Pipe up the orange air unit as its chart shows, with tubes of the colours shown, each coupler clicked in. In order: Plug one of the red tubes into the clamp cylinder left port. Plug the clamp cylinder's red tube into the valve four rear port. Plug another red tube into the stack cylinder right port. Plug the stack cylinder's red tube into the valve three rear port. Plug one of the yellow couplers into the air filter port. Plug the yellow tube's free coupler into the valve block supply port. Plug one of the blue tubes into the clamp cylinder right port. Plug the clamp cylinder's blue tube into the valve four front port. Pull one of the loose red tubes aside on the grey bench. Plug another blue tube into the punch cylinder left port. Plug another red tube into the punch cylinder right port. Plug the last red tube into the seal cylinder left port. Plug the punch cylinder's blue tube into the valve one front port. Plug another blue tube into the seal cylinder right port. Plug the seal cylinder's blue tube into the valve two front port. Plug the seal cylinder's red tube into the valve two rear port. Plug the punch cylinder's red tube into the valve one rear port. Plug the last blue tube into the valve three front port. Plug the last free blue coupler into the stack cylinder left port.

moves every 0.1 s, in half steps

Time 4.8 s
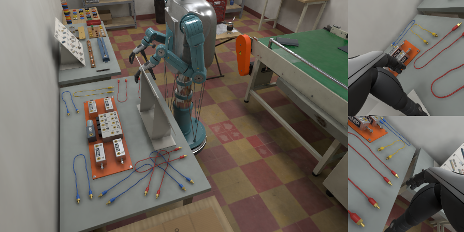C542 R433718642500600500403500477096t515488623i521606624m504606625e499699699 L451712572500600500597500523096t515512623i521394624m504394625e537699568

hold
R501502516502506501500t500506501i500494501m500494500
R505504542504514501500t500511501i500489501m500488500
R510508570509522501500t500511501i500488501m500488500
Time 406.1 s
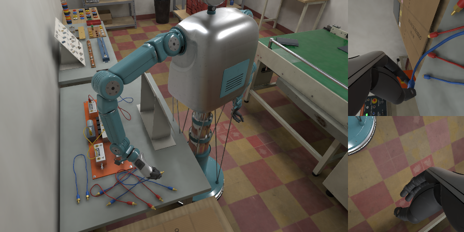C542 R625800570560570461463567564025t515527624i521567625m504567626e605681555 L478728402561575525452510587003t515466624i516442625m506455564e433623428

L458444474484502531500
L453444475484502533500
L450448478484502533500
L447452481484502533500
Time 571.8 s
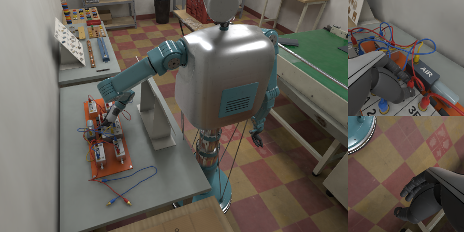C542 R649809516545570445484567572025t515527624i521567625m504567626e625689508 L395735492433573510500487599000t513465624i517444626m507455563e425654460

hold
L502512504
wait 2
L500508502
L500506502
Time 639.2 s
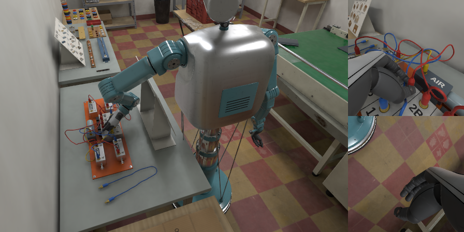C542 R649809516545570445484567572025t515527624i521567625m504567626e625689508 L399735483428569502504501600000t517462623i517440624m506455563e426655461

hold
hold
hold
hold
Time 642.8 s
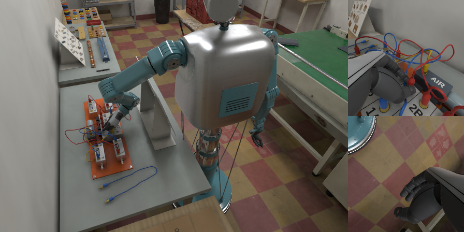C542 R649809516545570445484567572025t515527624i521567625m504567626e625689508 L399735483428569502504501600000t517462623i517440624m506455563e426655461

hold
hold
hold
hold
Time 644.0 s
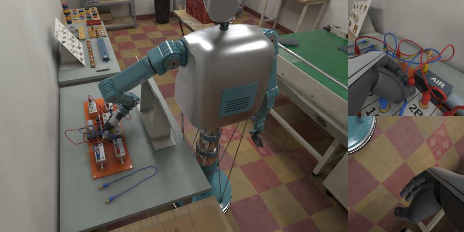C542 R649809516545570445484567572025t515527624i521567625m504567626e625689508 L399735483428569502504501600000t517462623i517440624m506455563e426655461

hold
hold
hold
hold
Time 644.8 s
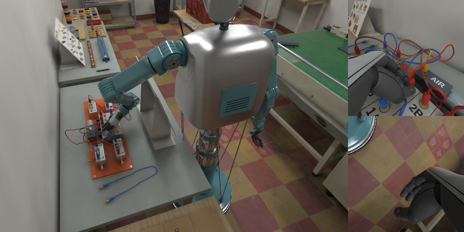C542 R649809516545570445484567572025t515527624i521567625m504567626e625689508 L399735483428569502504501600000t516462623i517440624m506455563e425655461

L502502502
L502500502t504468484i506532483
Lt502477490i504524489m500500502
Lt500496498i501507497m500503504
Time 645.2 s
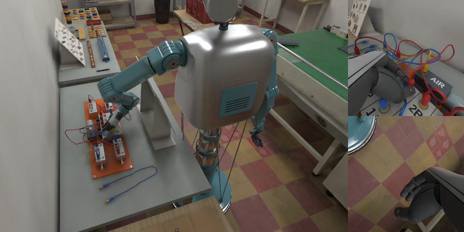C542 R649809516545570445484567572025t515527624i521567625m504567626e625689508 L399735483428570502504501600000t515463623i516440624m506456564e425654460

Lt500509501i500494501m500501509
Lt499511501i499493501m500500509
Lt500511501i499493501m500499508
L504502502t500509501i499494501m500498506
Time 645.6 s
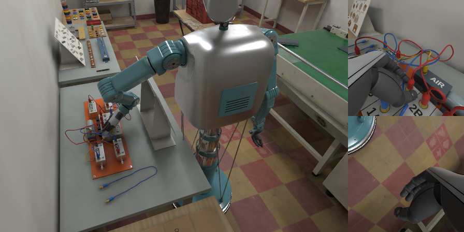C542 R649809516545570445484567572025t515527624i521567625m504567626e625689508 L399735483428570503504500600012t515473624i515434625m506457573e425654460

L510494500t500507501m500499505
L520482500
L534466498
L542454500500498500500t500501500i500501500
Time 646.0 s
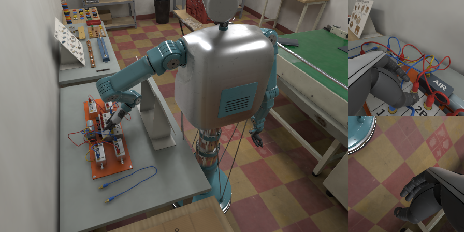C542 R649809516545570445484567572025t515527624i521567625m504567626e625689508 L404730483428570503504500600019t515477625i515431626m506456577e424652459

L528456498502490498500t500496499i500505499m500500498
L504464496504480496500t500490498i501509498m500501497
L490466492504472494500t501486497i502512497m500501497
L488462490506466492500t500502500i500499500m500500499
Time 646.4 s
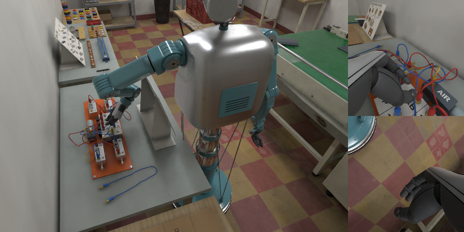C542 R649809516545570445484567572025t515527624i521567625m504567626e625689508 L405722482431572494489498599003t516467622i516441624m506457574e422647458

L494458488506464488500t500505501i499494501
L500458486504464486500i499493502
L506460484502464484500
L512462484502466482500
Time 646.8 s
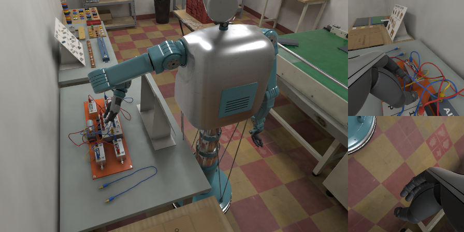C542 R649809516545570445484567572025t515527624i521567625m504567626e625689508 L406713478442579479463497593013t515473624i515434626m506456574e420639456

L518462482502468478500
L524466480500468476500
L528470480498468474500
L532472480498470474500
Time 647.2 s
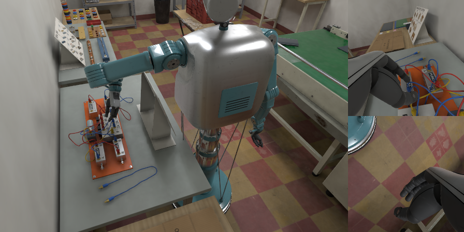C542 R649809516545570445484567572025t515527624i521567625m504567626e625689508 L412706474463587469443505582014t515474624i515434626m506456574e418631453

L536476480498472472500
L538480480498474470500
L540484482498474470500
L540486482496474470500
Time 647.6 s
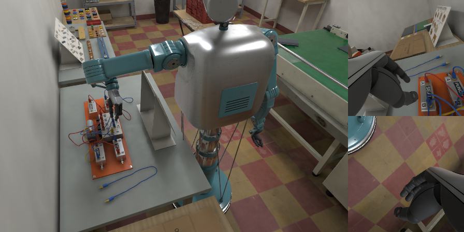C542 R649809516545570445484567572025t515527624i521567625m504567626e625689508 L421702469488592462431520570014t515474624i515434626m506456574e418625451

L542490482498476470500
L540494482498476470500
L542498482498474470500
L542502482498472470500
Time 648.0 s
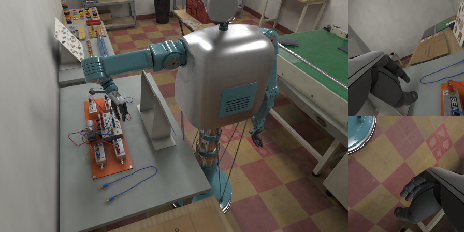C542 R649809516545570445484567572025t515527624i521567625m504567626e625689508 L431701465515591461425536556014t515474624i515434626m506456574e418622450

L540504482500472472500
L538508480500472474500
L538512478500470474500
L538516476500470476500
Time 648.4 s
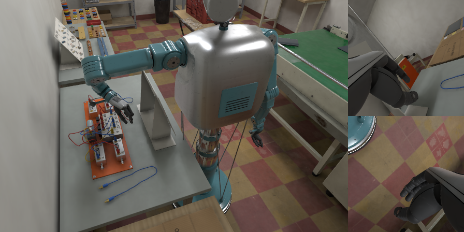C542 R649809516545570445484567572025t515527624i521567625m504567626e625689508 L440703461540586467424551540014t515474624i515434626m506456574e418622449

L536522474498468480500
L534524468498466482500
L532528462498464484500
L532532456498464488500
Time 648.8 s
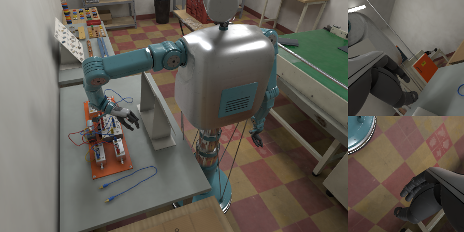C542 R649809516545570445484567572025t515527624i521567625m504567626e625689508 L448708455557579478423561520014t515474624i515434626m506456574e419623447

L530534448498462492500
L528534438496462496500
L528534428494462498500
L526532422492464502500
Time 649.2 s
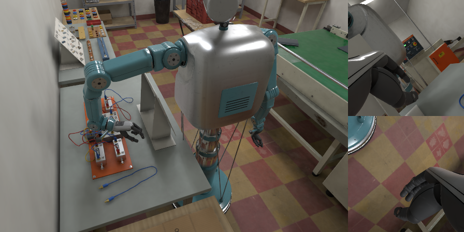C542 R649809516545570445484567572025t515527624i521567625m504567626e625689508 L455715442564576492423564496014t515474624i515434626m506456574e420627445

L522524414490464508500
L520518412490464512500
L516510414490466514500
L512504418490466514500
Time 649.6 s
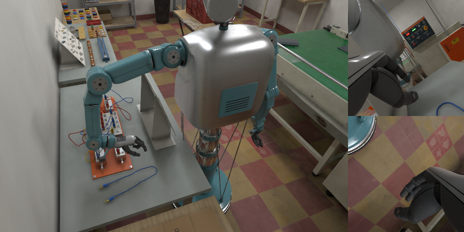C542 R649809516545570445484567572025t515527624i521567625m504567626e625689508 L458719424558581502422556471014t515474624i515434626m506456574e422629442

L506498428490466516500
L500494438492468520500
L494492452494468522500
L488492464496468522500
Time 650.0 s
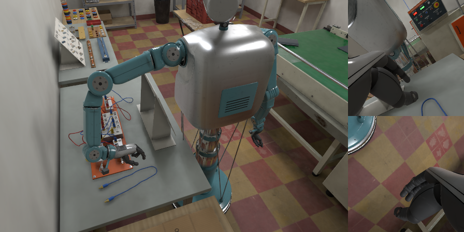C542 R649809516545570445484567572025t515527624i521567625m504567626e625689508 L457718412544589510425543450014t515474624i515434626m506456574e424630438

L482494476498470524500
L476496482500472526500
L472498488502472526500
L470500492502472528500
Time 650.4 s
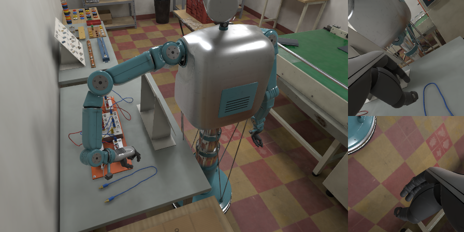C542 R649809516545570445484567572025t515527624i521567625m504567626e625689508 L451718409525595518430530435014t515474624i515434626m506456574e425629435

L466502494502472528500
L464502494502474530500
L464504492502476530500
L464506490502476532500
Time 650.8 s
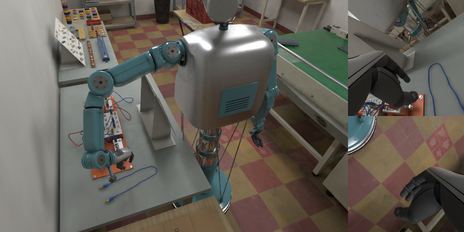C542 R649809516545570445484567572025t515527624i521567625m504567626e625689508 L443718408500598522439517423014t515474624i515434626m506456574e426629433

L464508490502476532500
L464508488500476532500
L466510486500476532500
L466510486500476532500
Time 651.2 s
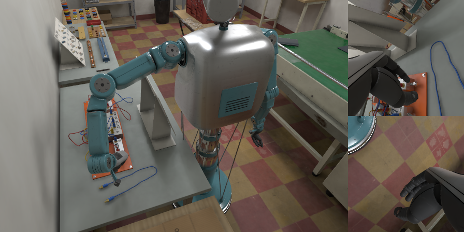C542 R649809516545570445484567572025t515527624i521567625m504567626e625689508 L434720405474595520450505413014t515474624i515434626m506456574e428631430

L468512484500476532500
L470514484498476530500
L472514484498476530500
L474514484498474530500
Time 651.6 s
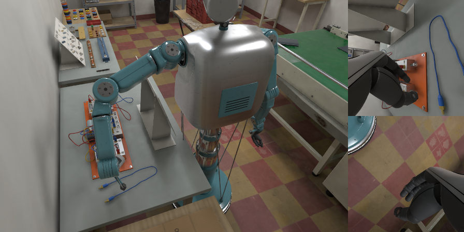C542 R649809516545570445484567572025t515527624i521567625m504567626e625689508 L427723402451586513466495406014t515474624i515434626m506456574e431633427

L476516484498472528500
L478518486500472526500
L482520488500470526500e516524490
L484522490502468524500
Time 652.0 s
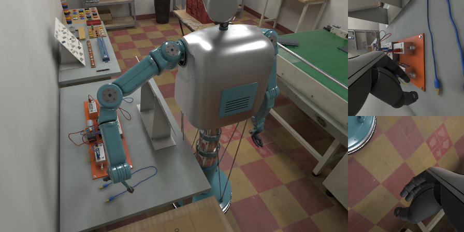C542 R649809516545570445484567572025t515527624i521567625m504567626e625689508 L422726398434575500489490401014t515474624i515434626m506456574e435637424

L486522496504468522500
L486524498504468522500
L488526502506466520500
L490526506508466518500
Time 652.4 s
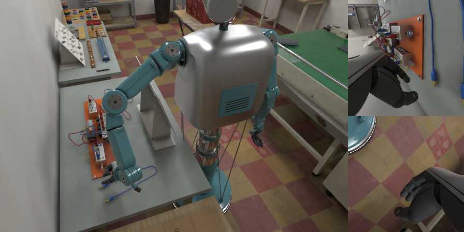C542 R649809516545570445484567572025t515527624i521567625m504567626e625689508 L418731397426565486514495401014t515474624i515434626m506456574e438642422

L492526510510466516500
L494526510510468514500
L498516508506478508500
L500506504
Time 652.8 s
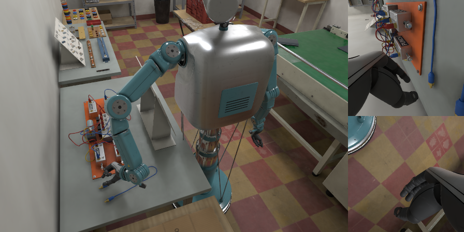C542 R649809516545570445484567572025t515527624i521567625m504567626e625689508 L417735399424560475533502405014t515474624i515434626m506456574e441646421

hold
hold
hold
hold
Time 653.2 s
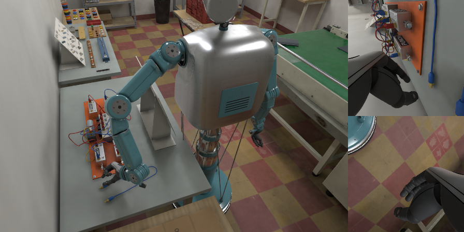C542 R649809516545570445484567572025t515527624i521567625m504567626e625689508 L417735399424560475532502405014t515474624i515434626m506456574e441646421

hold
L498512508506486504500
L498524516512474508500
L498524516512474508500
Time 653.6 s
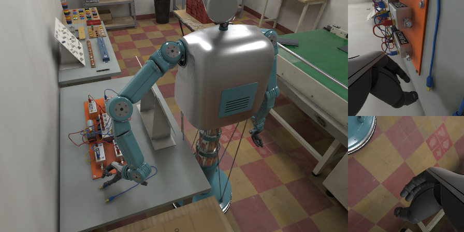C542 R649809516545570445484567572025t515527624i521567625m504567626e625689508 L417738401425559470543508410014t515474624i515434626m506456574e442648421

L500516512508482506500
L500508508504490504500
hold
hold
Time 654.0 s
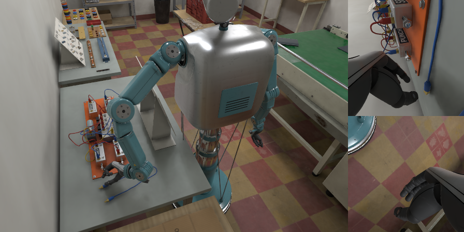C542 R649809516545570445484567572025t515527624i521567625m504567626e625689508 L417739402426558466548511413014t515474624i515434626m506456574e443650421

hold
hold
hold
hold
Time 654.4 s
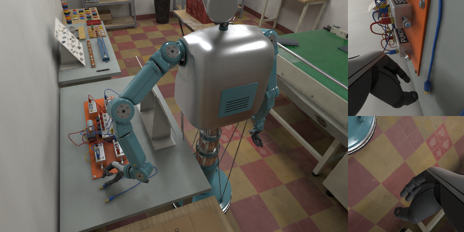C542 R649809516545570445484567572025t515527624i521567625m504567626e625689508 L417739402426558467548511413014t515474624i515434626m506456574e443650421

hold
hold
hold
hold
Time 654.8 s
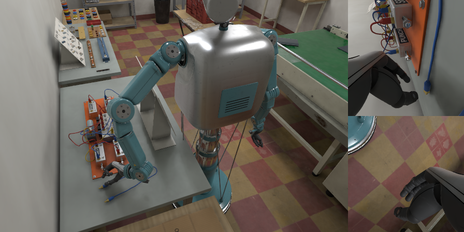C542 R649809516545570445484567572025t515527624i521567625m504567626e625689508 L417739402426558467548511413014t515474624i515434626m506456574e443650421

hold
hold
hold
hold
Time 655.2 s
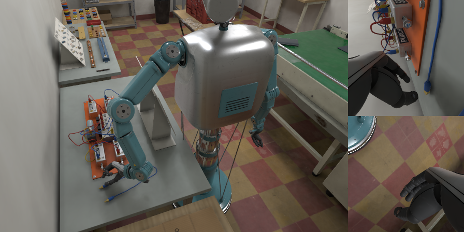C542 R649809516545570445484567572025t515527624i521567625m504567626e625689508 L417739402426558467548511413014t515474624i515434626m506456574e443650421

hold
L496514496500496500500
L492530494500494500500
L490536492500494500500
